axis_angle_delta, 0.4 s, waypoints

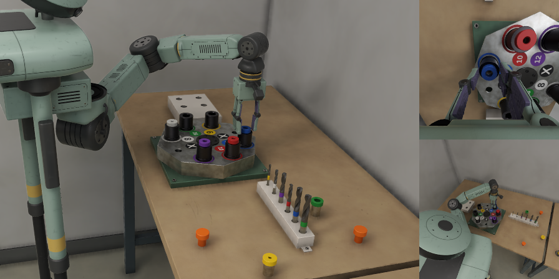R 697 -75 126, 0 0 -100, -98 19 0, 42. Base. Camera -100 -1281 787, 44 78 -44, 88 -46 5

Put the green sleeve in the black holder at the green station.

position: 0.4 -3.4 2.4; rotation: 0.68 -0.27 -0.68 0.1; gripper: 4.9
base: 0.0 0.0 0.0
